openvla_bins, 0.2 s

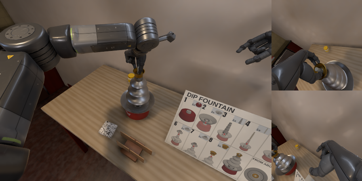R 387 -126 435, -65 45 61, 18 -69 70, 40, tips 15 8 124, 15 84 125, 6 44 74, -10 40 66, -21 39 60. L 12 -103 578, 0 70 72, 33 68 -66, 29, tips 15 -26 124, 25 -70 126, 6 -70 125, -9 -40 61, -21 -40 55. Base. Head 11 45. Camera 661, 0 -71 -71

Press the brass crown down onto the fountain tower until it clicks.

128 128 128 128 128 128 107 128 128 128 128 128 128 128 128 128 128 128 128 128 128 128 128 126 124 126 127 129 88 128 131 128 128 125 128 128 124 128 128 128 128 128 128 129 128 128 128 128 128
